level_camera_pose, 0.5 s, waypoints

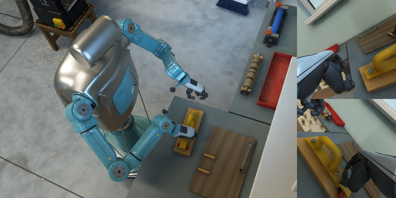R -34 1413 623, 0 100 2, 99 0 -11, 2, tips 17 34 107, 18 58 108, 6 44 64. L 32 1386 827, 1 99 -17, -99 4 17, 12, tips 18 -28 106, 18 -66 108, 6 -44 75. Base. Camera 1473, -14 84 52, 99 16 0
R492853406500600502599500489002t500500500i500500500m500500500 L508846457501599483401504517012t500500500i500500500m500500500 B500500500

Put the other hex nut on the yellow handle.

R490857409500600502599501490000t500504499i501497498m500500501 L507852453498598483401500511011t500501500m500501500
